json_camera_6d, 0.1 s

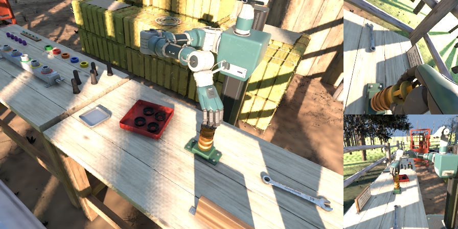R 145 22 831, -6 76 65, 40 61 -68, 40, tips 16 19 124, 21 74 126, 4 75 126, -12 69 122, -28 71 109. Base. Camera 731, 5 -76 -65
{"arm": {"position": [0.145, 0.022, 0.831], "rotation": [0.915, -0.217, 0.340, 0.399, 0.614, -0.681], "gripper": 0.040, "thumb": [0.016, 0.019, 0.124], "index": [0.021, 0.074, 0.126], "middle": [0.004, 0.075, 0.126], "ring": [-0.012, 0.069, 0.122], "little": [-0.028, 0.071, 0.109]}, "base": [0.000, 0.000, 0.000]}

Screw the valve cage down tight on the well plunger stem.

{"arm": {"position": [0.145, 0.023, 0.829], "rotation": [0.997, 0.073, -0.007, -0.052, 0.648, -0.760], "gripper": 0.025, "thumb": [0.017, 0.034, 0.122], "index": [0.021, 0.066, 0.124], "middle": [0.004, 0.070, 0.124], "ring": [-0.012, 0.069, 0.122], "little": [-0.028, 0.071, 0.109]}, "base": [0.000, 0.000, 0.000]}
